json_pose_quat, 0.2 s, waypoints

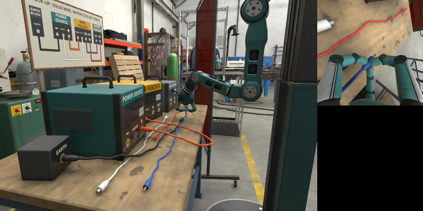R 386 -172 57, 3 -62 -78, -84 -44 31, 12, tips 0 -16 137, 9 5 134, -15 8 136. Base. Camera 233 1003 344, 26 -94 -22, -96 -27 -1
{"arm": {"position": [0.386, -0.172, 0.057], "rotation": [0.280, 0.831, -0.449, 0.172], "gripper": 0.012, "thumb": [0.000, -0.016, 0.137], "index": [0.009, 0.005, 0.134], "middle": [-0.015, 0.008, 0.136]}, "base": [0.000, 0.000, 0.000]}

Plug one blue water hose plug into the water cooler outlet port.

{"arm": {"position": [0.400, -0.204, 0.087], "rotation": [0.267, 0.899, -0.263, 0.227], "gripper": 0.001, "thumb": [0.000, -0.009, 0.131], "index": [0.009, 0.005, 0.136], "middle": [-0.006, 0.000, 0.127]}, "base": [0.000, 0.000, -0.001]}
